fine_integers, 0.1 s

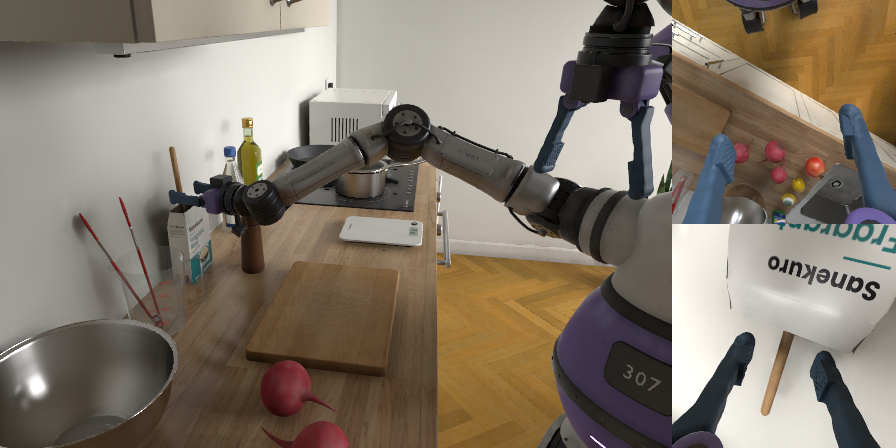R 593 -796 203, 42 -90 -8, 91 42 -2, 56. L 375 -40 400, 0 0 -100, 0 100 0, 100. Camera 933 254 566, -53 -76 -38, -82 57 1
59268,-79578,20269,9152,14588,-8690,5648,37466,-4018,39952,3,31414,-2,10000

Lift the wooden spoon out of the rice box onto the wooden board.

59932,-80896,20070,9127,14607,-8655,5648,37448,-3994,39969,1,31421,-2,10000
